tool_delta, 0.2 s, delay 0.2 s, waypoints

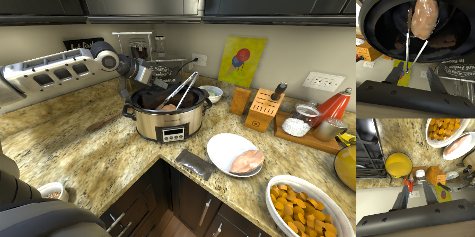R 464 152 64, 15 71 69, -98 0 21, 36. L -77 206 497, 58 59 56, -70 0 72, 60. Base. Head 28 38. Camera 437, 0 62 79, 100 0 0

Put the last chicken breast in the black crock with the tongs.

R501500500500500501500 L476490558487549501512 B500500500 E498500
